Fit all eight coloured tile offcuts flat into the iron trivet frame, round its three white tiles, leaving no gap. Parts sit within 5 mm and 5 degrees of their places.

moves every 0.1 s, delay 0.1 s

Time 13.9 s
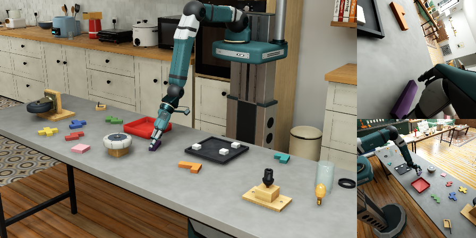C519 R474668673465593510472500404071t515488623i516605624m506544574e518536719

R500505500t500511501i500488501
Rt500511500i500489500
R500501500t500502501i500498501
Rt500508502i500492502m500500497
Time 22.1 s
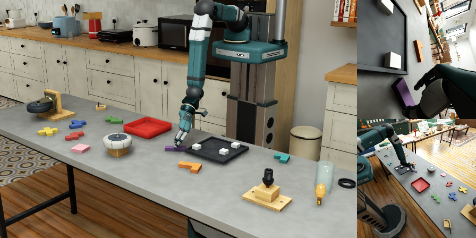C519 R497667664453588500500500400026t515518625i515575626m506543575e530533711

R500509500t500514500i500487500
R500506500t500513500i500487500
Rt500502499i500497499
R500501500t501506498i501494498m500500498
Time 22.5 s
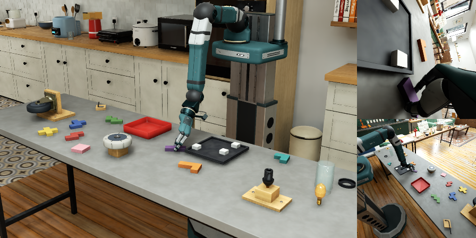C519 R497669664453588500500500400014t515526625i515567626m506543575e529536710

R500501500500500500500t502512496i502489496m500500497
Rt502516496i502485496
R500500500m500500497
Rt501515496i502485496m500500497
Rm500500497
Rm500500497
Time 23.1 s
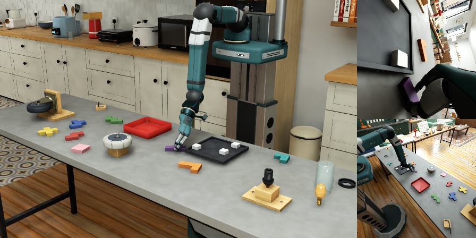C519 R497670664453588500500500400012t515527624i515566625m506543569e529536710

hold
R500500500500499501500t501514496i502487496m500500497
R501501500500496505500t501512497i502489497m500500497
R501502501499492510500t501510498i501490498m500500497
R502502502499490513500t501509498i501491498m500500497
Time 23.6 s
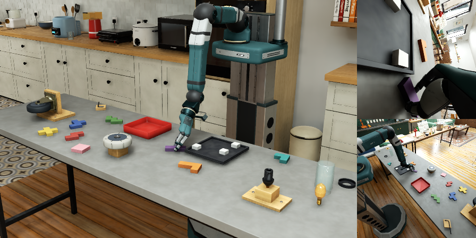C519 R497670664449586498504500400012t515527624i515566625m507544566e530537710

R503502502499489514500t500508498i501492498m500501498
R502502501498491514500t500507499
R501502501498493511500i501492498m500501499
R501501501499496507500t500506498
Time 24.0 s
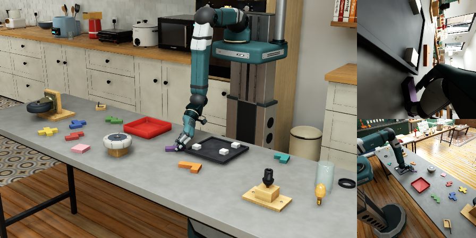C519 R497670664434574487519500402013t515527624i515567625m507544563e530541709

Ri501493498
R500501500t500506498m500500501
hold
Rt500505499i501495499
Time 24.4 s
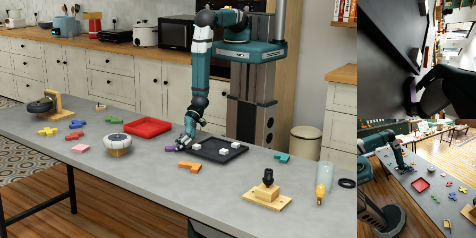C519 R497670664431571485521500402014t515527624i515567625m507545563e530542709

R500500500t500502500i500498500m500500499
R500499500t500499500i500501500m500500499
R500498500t500497500i500503500
Rt500495500i500505500
R500498500t500494500i500506500m500499505
R500496500t500495500i500506500m500498507
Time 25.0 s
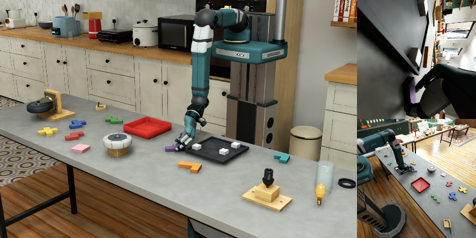C519 R497670664431571485521500402020t515523624i515571625m507545563e530542709

R500489500500501499500m500499509
R500483500500502497500t500498500
R499485500501504493500m500501504
R498491499502506490500m500501503
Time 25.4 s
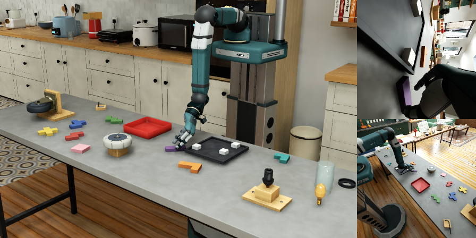C519 R497664664433573487519499402025t515519624i515575625m507543572e531535710

R498496499502506490500
R498500499501505493500
R499500500500503496500
hold
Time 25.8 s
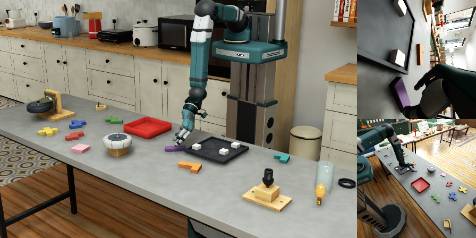C519 R497664664442581493511500401026t515518624i515576625m507544574e530532711

R500500500
hold
R500501500
R500506500
R500511500500499501500
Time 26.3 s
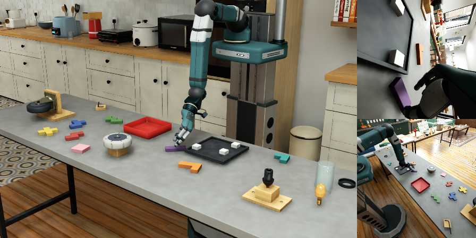C519 R497664664442582494510500401026t515518624i515576625m507544574e530533710

R499513500
R500512500t500505500i500494500
R500508500t500511500i500488500
R500506500t500511500i500488500
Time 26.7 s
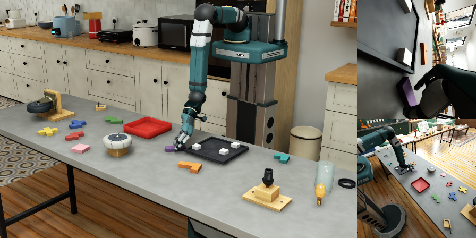C519 R497669664442581493511500401023t515521624i515573625m507544574e530538710

Rt500510500i501489500
Rt501500500i501497499
Rt501506498i501492497m500500498
Rt501512496i502486495m500500497
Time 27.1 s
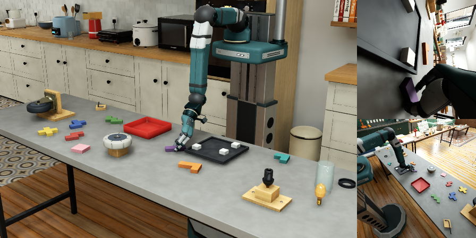C519 R497670664442581493511500401014t515526625i515566625m507544574e530539710

Rt501515496i502485496
Rt502515496i503485496m500500497
Rm500500497
Rm500500497
Rm500500497
Rt501513497i501486496m500500497
R501501501500497504500t501511498i501488497m500500497
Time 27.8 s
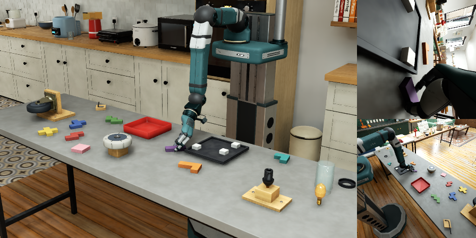C519 R497670664442581493511500401013t515527624i516565625m507544568e530539710

R501502501499494509500t501509498i501490497m500500497
R501502501498493510500t501508498i501491497m500500497
R501502501498494509500i501492498
R501501501499496506500t500507498m500501498
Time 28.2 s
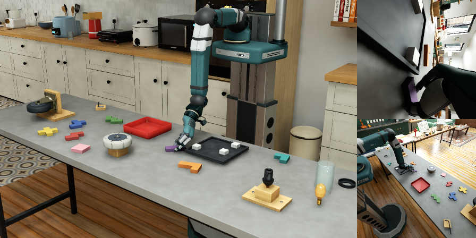C519 R497670664433574487519500402013t516526624i515566625m507544564e530542709

Rt500506499
Ri501492498
hold
Rt500504499i501494499
Rt500502500i500498500
R500499499t500499500i500501500
Rt500497500i500503500
